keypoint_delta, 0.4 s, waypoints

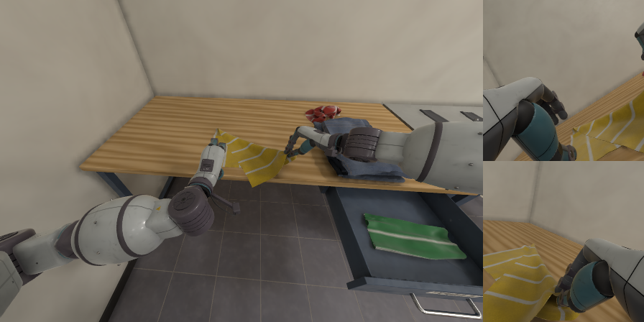R 193 433 488, -42 88 21, -28 -35 90, 0, tips 18 48 154, 30 60 154, 6 64 154. L -79 413 416, 3 69 72, -5 72 -69, 51, tips 22 -22 153, 30 -94 154, 6 -93 154. Base. Head 5 45. Camera 1328, 0 71 71, 100 0 0

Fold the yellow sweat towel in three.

R500500500t507534486i498481492m501491496 L557556439489476536485452520t500500500i500500500m500500500 B500500500
